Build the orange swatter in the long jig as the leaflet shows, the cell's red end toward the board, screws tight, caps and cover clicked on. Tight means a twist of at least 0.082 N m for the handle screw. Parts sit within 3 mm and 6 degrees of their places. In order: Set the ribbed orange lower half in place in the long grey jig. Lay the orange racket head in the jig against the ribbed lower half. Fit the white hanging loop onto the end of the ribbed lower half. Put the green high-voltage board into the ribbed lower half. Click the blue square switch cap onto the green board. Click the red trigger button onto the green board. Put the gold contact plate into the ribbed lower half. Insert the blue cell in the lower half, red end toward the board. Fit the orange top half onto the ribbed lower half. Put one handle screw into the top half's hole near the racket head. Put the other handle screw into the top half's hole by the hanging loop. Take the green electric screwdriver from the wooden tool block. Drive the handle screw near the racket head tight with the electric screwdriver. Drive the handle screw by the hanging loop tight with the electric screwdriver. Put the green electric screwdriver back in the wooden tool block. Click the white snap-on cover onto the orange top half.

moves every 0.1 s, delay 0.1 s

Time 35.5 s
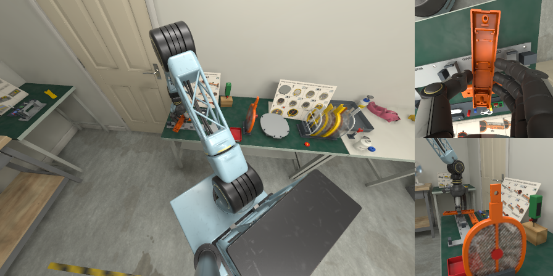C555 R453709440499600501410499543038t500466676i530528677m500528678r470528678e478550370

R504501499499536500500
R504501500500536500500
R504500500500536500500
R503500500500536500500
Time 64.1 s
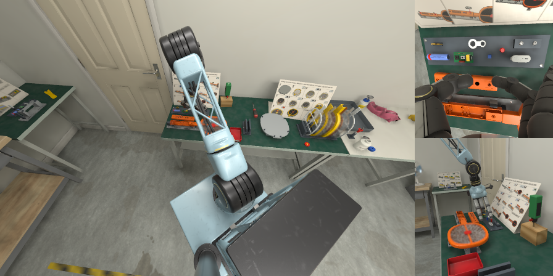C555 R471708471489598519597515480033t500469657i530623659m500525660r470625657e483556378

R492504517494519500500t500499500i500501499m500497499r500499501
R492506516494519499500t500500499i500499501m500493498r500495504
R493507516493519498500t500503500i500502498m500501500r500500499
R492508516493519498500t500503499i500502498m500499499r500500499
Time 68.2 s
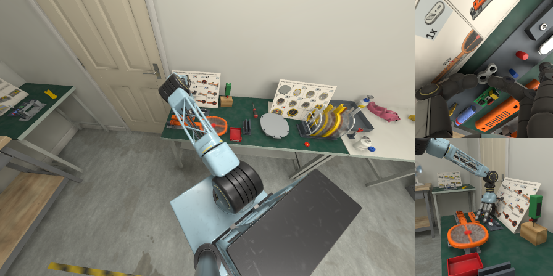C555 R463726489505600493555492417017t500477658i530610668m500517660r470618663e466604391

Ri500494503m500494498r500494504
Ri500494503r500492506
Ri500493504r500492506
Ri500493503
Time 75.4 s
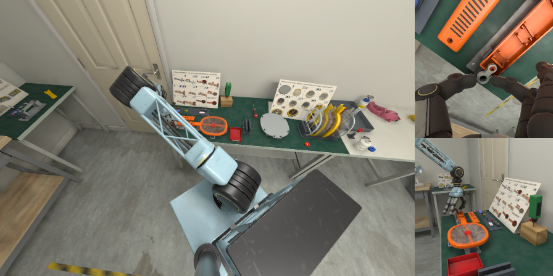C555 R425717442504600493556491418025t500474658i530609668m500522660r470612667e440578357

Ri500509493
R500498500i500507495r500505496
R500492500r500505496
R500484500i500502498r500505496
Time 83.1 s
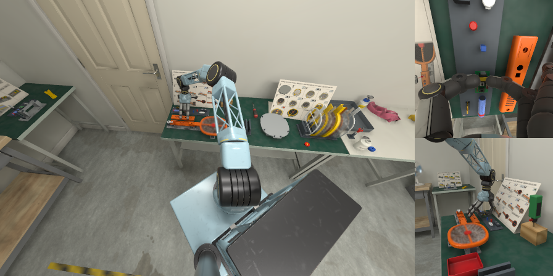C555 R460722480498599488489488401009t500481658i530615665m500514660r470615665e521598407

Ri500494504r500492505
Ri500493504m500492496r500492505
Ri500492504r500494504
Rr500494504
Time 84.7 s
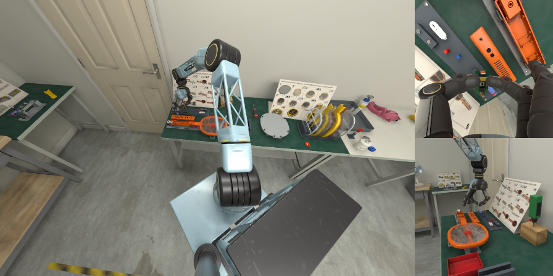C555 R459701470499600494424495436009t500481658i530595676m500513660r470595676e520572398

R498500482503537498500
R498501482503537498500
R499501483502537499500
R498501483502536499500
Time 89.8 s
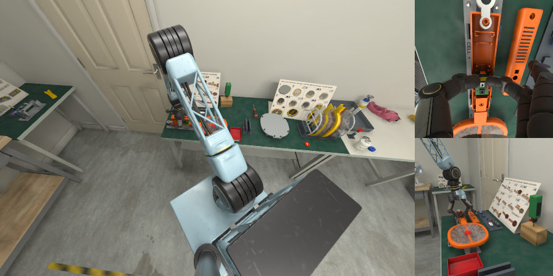C555 R455717440502599511511489599009t500482658i530595676m500514660r470595676e476552371

hold
R499503500
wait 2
Rt500502499m500496498
Rt500501500m500499500
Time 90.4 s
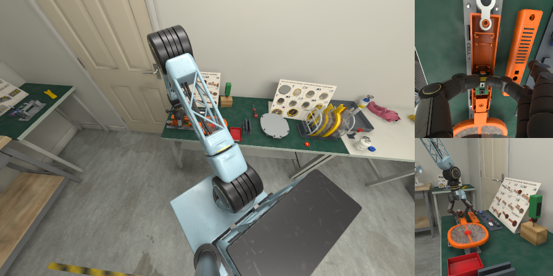C555 R455717440502599511511489599009t500482658i530595676m500514660r470595676e476553371

Rt500499500m500501500
hold
Rt500498500m500502500
hold
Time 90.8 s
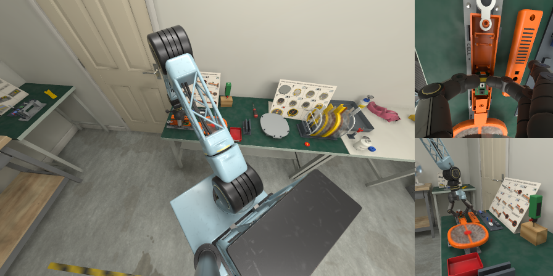C555 R455717440502599511511489599010t500481657i530595676m500515660r470595676e476553371

Rt500496501m500503500
Rt500495501
hold
Rt500495502
hold
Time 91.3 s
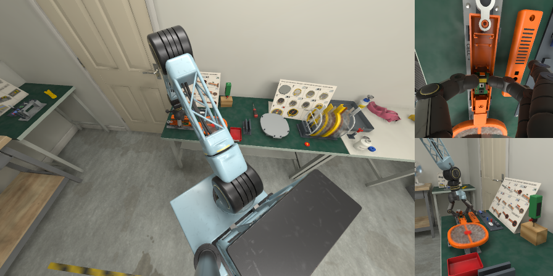C555 R455717440502599511511489599015t500479656i530595676m500517660r470595676e476553371

hold
R500497499
R500489499t500497502
R500483499t500498502i500502499r500502499
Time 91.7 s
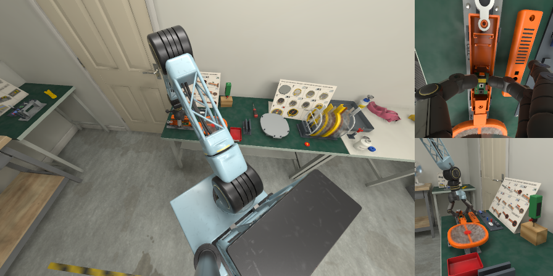C555 R455717440502599511511489599017t500477657i530595676m500517660r470595676e476553371

R500482500t500502500i500515492m500501500r500515492
R500487500t500503500i500519489r500519489
Ri500521486r500521486
Rt500502500i500515489r500515489
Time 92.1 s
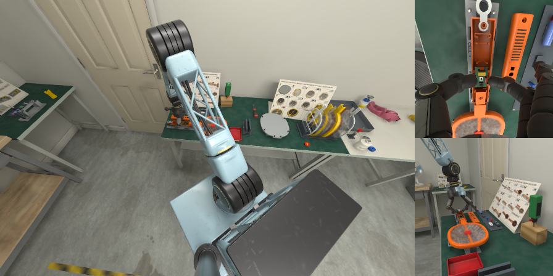C555 R455710440502599511511488599018t500477658i530607670m500518660r470607670e477548368

Ri500510492r500510492
Ri500506495r500506495
hold
hold
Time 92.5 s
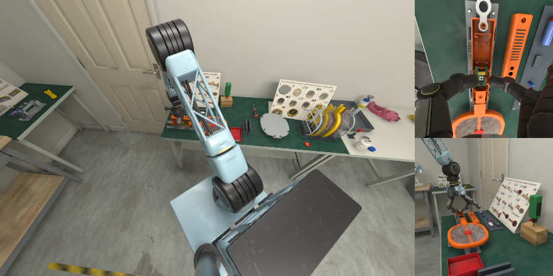C555 R455710440502599511511489599017t500478658i530623658m500518660r470623658e477548368

R505500510499489499500
R510501520498478498500t500502499i500498501m500497499r500499501
R515502529497470497500t500502500i500501500m500499501r500501499
R515502531497467497500t500501499m500499500r500501500
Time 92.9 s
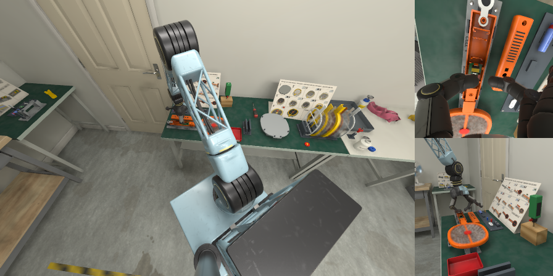C555 R457710445502599510491490599015t500479658i530623658m500517659r470624658e481549371

R515501532497465497500t500503499i500498502m500497499r500497503e535515529
R516501532497465497500t500500499i500501500m500499500r500499500
R517502533497465498500t500502499i500499501m500497499r500499501
R515502532497465498500t500500501i500501499m500501501r500504497
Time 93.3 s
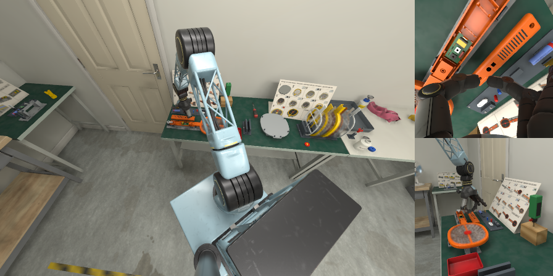C555 R463711458503600506444497583012t500481657i530624658m500516659r470621660e494556382

R515502532497465499500i500501499
R515502532497465499500r500502498
R517502532497465499500r500501499
R515503530497466499500
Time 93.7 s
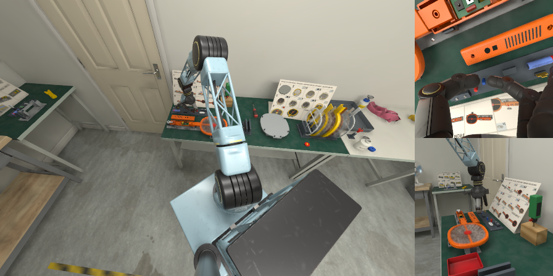C555 R470712471503600502410501544012t500481658i530624657m500516660r470623658e506565392

R512509524497474500500r500503497
R508514516498483500500
R504511507500492500500
hold
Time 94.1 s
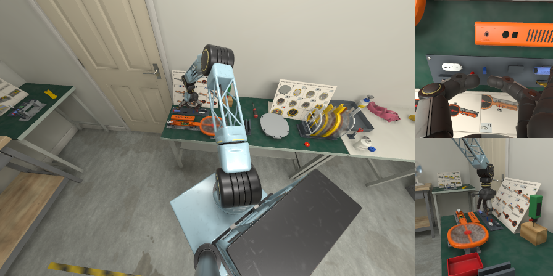C555 R475716480503600499401503512012t500481658i530625657m500516660r470623659e515575399

R499499499
hold
R500501501500500500500
R500500500
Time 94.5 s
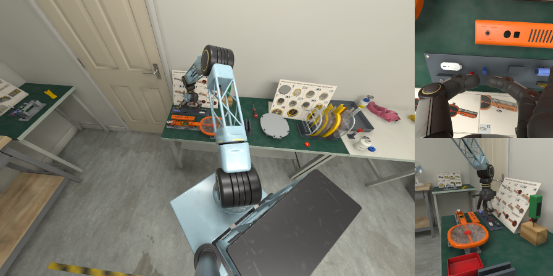C555 R475716480503600500401503511012t500481658i530625657m500516660r470623659e515576399

R500501500500501500500
R499506499500506500500
R499511499500511500500
R499515499500510500500
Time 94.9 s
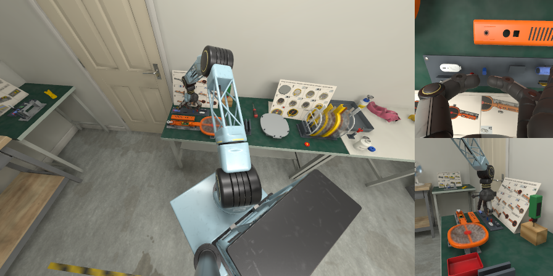C555 R474718480503600500401503517012t500481658i530625657m500516660r470623659e514577399

R500515499t500502500m500498500r500502498
R501510499t500506500m500495500
Rm500495500
Rt500505500m500495500
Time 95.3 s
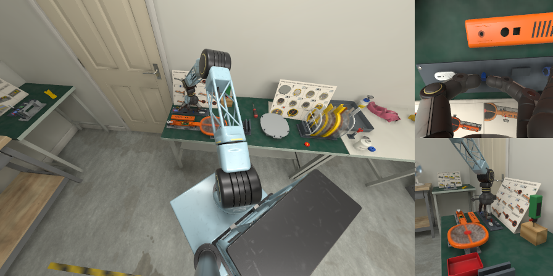C555 R474723480503600499403503523006t500484658i530625657m500513660r470622660e512580400

Rt500504500m500495500
R500500500t500500499m500498499
Rt500502498i500497503m500495497r500501499
Ri500493506r500498501
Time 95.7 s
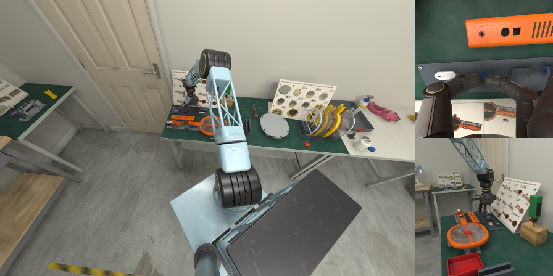C555 R474723480503600500403503523002t500486659i530625657m500511661r470622660e512580401

Rt500504498i500493506m500495497r500497502
Ri500494505m500494497r500498502
Rt500505497i500493506m500493496r500499500
Ri500492506r500499500
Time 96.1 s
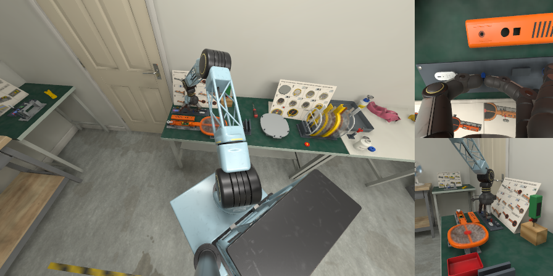C555 R474723480503600500403503523002t500486658i530618663m500511660r470614666e512580401

Ri500494504m500492496r500499501
Rt500506496i500496503m500491495r500501500
Ri500494504m500490495r500501499
Ri500493504r500498501
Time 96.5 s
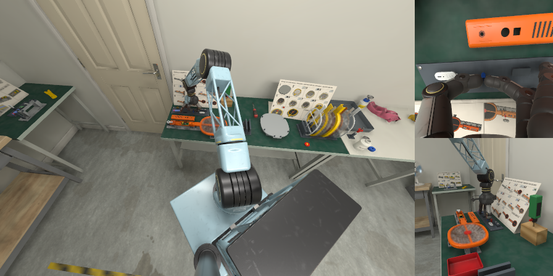C555 R474723480503600500403503523002t500486658i530611668m500511660r470611668e513580401

Ri500496503r500495503
Ri500496502r500494504
Rr500494504
Ri500501499
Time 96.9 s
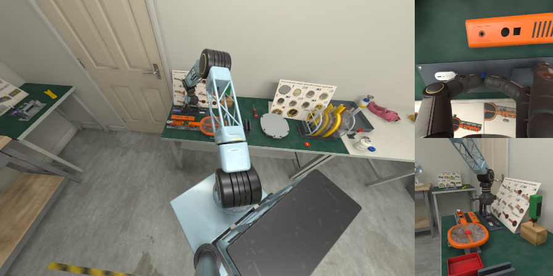C555 R474723480503600500403503523002t500486658i530604673m500511660r470606671e512580401

R500498500
R500485500r500500499
R499472498500502500500
R497468490500510500500r500499500
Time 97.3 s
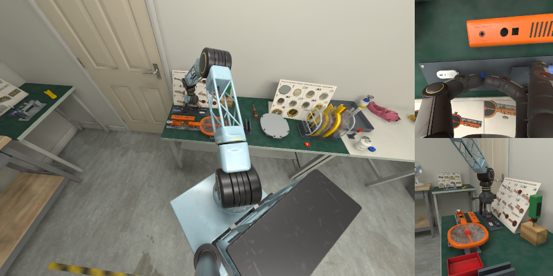C555 R474719479503600500403503523002t500486658i530603674m500511660r470602673e513578400

R494475480500520501500r500495502
R490485473500528501500
R489492469499532500500r500494503
R488496467499533500500
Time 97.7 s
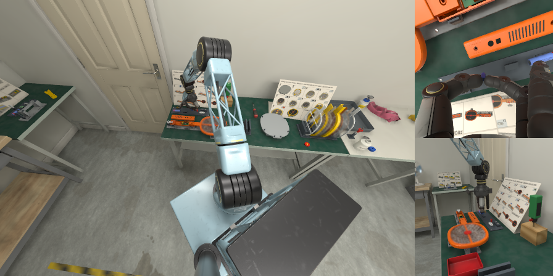C555 R471710471501600500414501552002t500486658i530603673m500511660r470598675e510567394

R488497467499533500500
R489496466499533500500
R489496467499533500500
R489496467499533499500
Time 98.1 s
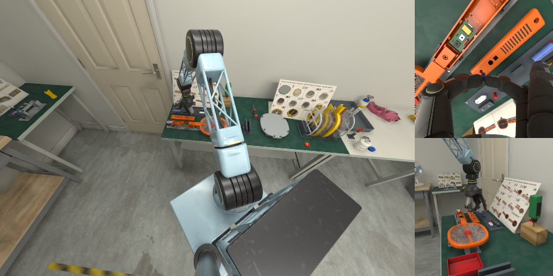C555 R467709457501600498448502585002t500486658i530603673m500510660r470595676e502558387

R489496467499533499500
R489496467500533500500
R490498469500531500500
R493505478499522500500
